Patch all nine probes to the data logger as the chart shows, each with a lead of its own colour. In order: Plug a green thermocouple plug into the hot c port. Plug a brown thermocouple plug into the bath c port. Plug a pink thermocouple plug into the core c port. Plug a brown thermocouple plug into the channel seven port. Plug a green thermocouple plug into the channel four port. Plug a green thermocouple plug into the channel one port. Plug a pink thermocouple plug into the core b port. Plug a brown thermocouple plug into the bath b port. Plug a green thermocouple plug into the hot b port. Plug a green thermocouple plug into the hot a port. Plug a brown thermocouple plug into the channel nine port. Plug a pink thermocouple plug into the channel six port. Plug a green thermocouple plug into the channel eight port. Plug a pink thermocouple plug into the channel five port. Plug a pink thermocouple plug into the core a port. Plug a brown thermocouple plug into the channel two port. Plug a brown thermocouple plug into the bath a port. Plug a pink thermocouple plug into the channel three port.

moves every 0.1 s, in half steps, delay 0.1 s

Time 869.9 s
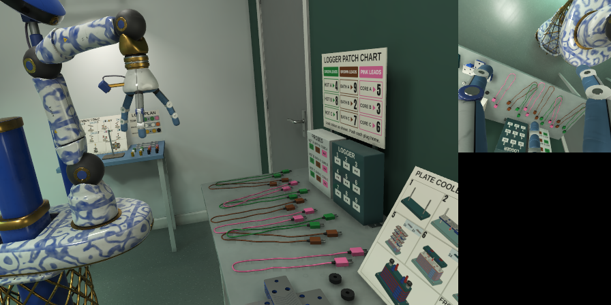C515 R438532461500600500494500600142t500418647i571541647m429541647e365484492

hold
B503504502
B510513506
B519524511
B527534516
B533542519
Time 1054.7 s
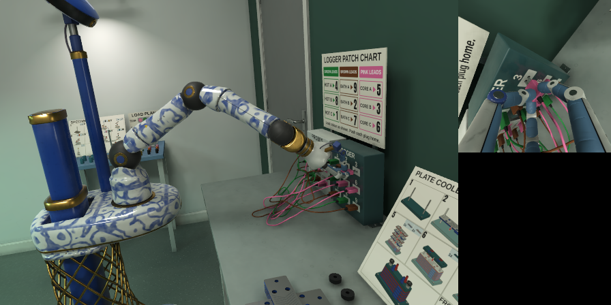C515 R579589495578560515442580484011t500494639i517504644m483503644e466522527

R514500504
R518500506
R520500506i470494481m530495481
R520500506m530495482
R524502505t500500501
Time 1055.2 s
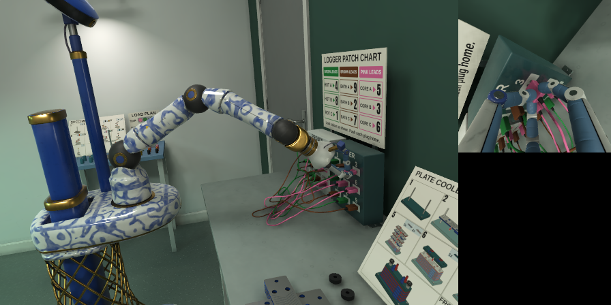C515 R582589495578561515441579484011t500495639i517506644m483504644e468525527

R522502505t500499501
Rt500505497i475489485m527490484
Rt500505496i475488484
hold
Rt500503498i477490487m525490486
R512502506t500501499i489495495m512496495
R508502504t500499500i500500501m501500500
R504502504t500498501i501500500m500501500
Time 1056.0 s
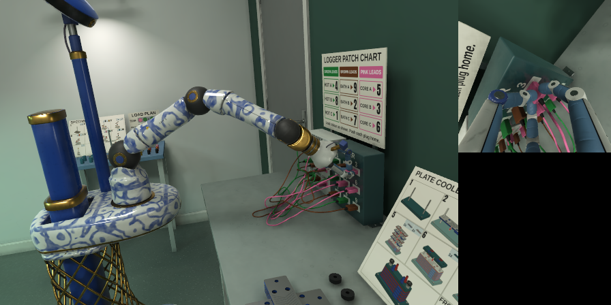C515 R583589495578561515441579484011t500496638i517507644m482505644e469526527

R500504504t500497501i501501500m499501500
R494502502t500497501i500501499m498501500
R492502500t500496501i501502500m497502500
R492500500t500484505i505507501m495506501
R490498498t500478507i507509502m496506502
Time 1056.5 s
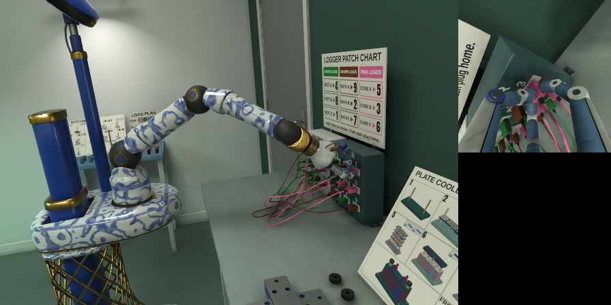C515 R582589496578560515442580484018t500492639i521507644m480506644e468525527

R484490496t500483506m498506502
R474480495t500492503i502503501
R458470495i498499501
R444466495t500498500i499500500m498502500
R428468496502502502500t500492500i505503500m493505500e454442517
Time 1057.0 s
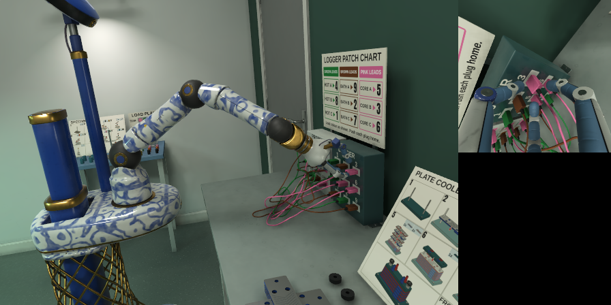C515 R575584495579560515442580484040t500472646i526515647m476513646e462515528

R412474498502504502500t500487500i511506500m488507500
R402478498502504504500t500483500i515508500m485509500
R398478498502502504500t500482500i516509500m484510500
R402480498502502504500t500482500i516509500m483510500
R404480500502504504500t500482500i516510500m483510500
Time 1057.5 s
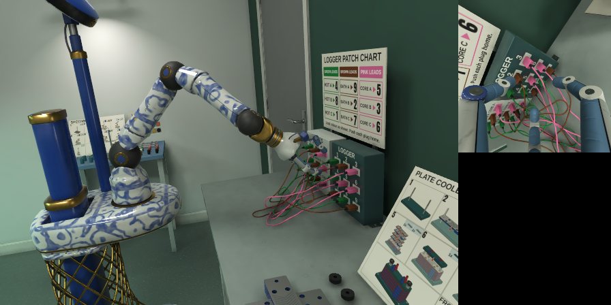C515 R551578494579560514441580487080t500451647i541524647m459524647e445499531

R422484500t500485500i514509500m485508500
R444490499502502504500t500490500i510506500
R470496499
R488498498
hold
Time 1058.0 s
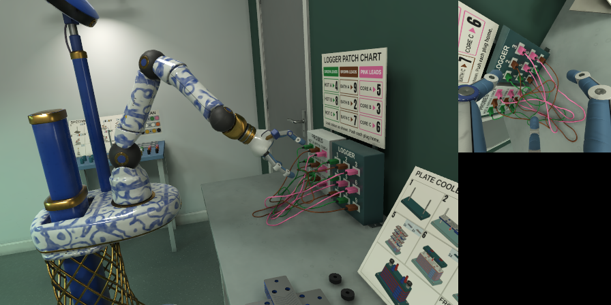C515 R535575494578561512439579490118t500433647i558534647m442533647e434493531

hold
hold
hold
hold
hold
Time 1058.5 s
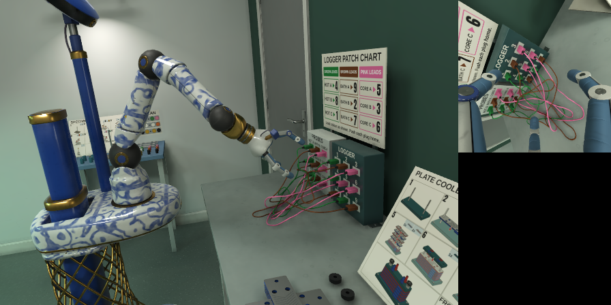C515 R535575494578562513439579490118t500433647i558534647m442533647e434493531

hold
hold
hold
hold
hold
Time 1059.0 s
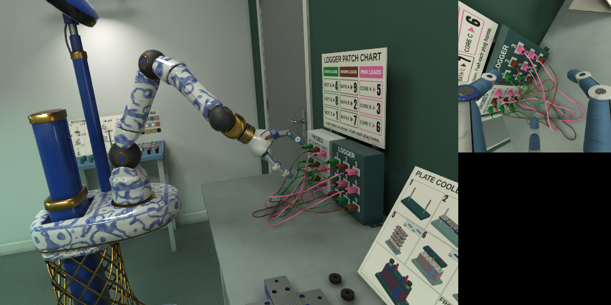C515 R535575494578562513439579490118t500433647i558534647m442533647e434493531

done
